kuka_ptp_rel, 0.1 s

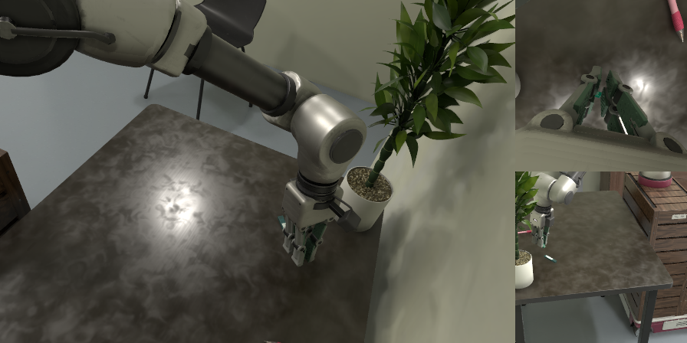R joints -41 65 55 -11 59 89, 902 344 804, 12 -10 -99, -67 -74 -1, 11. Camera 863 -62 1353, -12 70 -70, 92 35 18

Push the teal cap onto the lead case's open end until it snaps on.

PTP_REL {A1 0.44, A2 1.13, A3 -2.81, A4 2.08, A5 1.72, A6 0.51}
GRIP(9.8)
